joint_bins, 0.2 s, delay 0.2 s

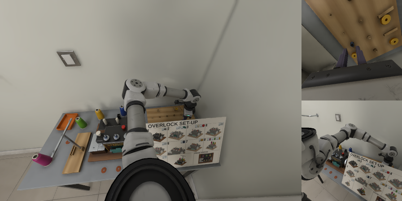R joints -16 94 110 96 89 69 24, 694 -257 64, 1 0 -100, 97 -23 1, 25. Torso joints 663. Base. Camera 250 -1 715, 69 -1 -72, -1 -100 0

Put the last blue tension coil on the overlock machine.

129 124 132 125 131 125 129 59 128 128 128 128
